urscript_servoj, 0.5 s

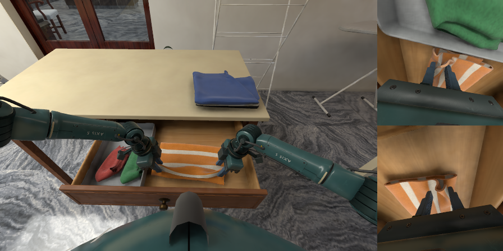R joints 41 35 -64 89 -116 71 -46, 447 -123 47, 0 30 -95, -100 1 0, 38. L joints 80 31 -122 86 -84 39 -41, 458 119 46, 1 -29 -96, 100 -1 1, 24. Torso joints 377. Base. Head 0 46. Camera 110 0 638, 70 0 -72, 0 -100 0
servoj([0.7223, 0.6066, -1.1169, 1.5450, -2.0179, 1.2406, -0.7941]) # right
rq_move(166) # right
servoj([1.4038, 0.5408, -2.1269, 1.4951, -1.4656, 0.6803, -0.7074]) # left
rq_move(199) # left
set_torso([0.377])
set_base([0.000, 0.000, 0.0000])
set_head([0.0013, 0.7996])

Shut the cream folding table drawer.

servoj([0.7157, 0.6176, -1.1180, 1.5677, -2.0181, 1.2443, -0.7818]) # right
rq_move(116) # right
servoj([1.4080, 0.5486, -2.1319, 1.5177, -1.4756, 0.6786, -0.6915]) # left
rq_move(115) # left
set_head([0.0031, 0.7988])
